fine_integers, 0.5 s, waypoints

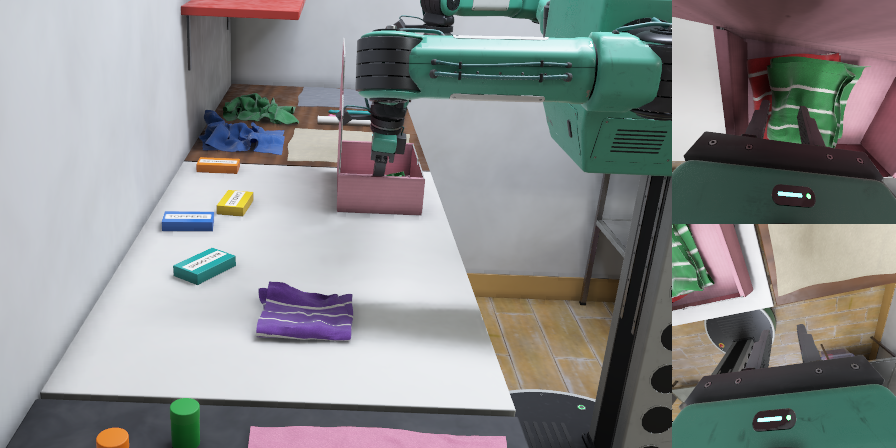R 324 -433 192, 0 0 -100, -1 -100 0, 36. L 456 -163 46, 7 -10 -99, -5 -99 10, 40. Base. Camera 551 1363 570, -1 -93 -38, -100 -1 4
32410,-43295,19167,-31406,101,-37,3639,45594,-16337,4639,30357,-662,1137,4012,0,0,0

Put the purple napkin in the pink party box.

32396,-43287,19174,-31412,101,-41,3639,44981,-14291,12740,31183,-585,1046,4005,0,-8,-3
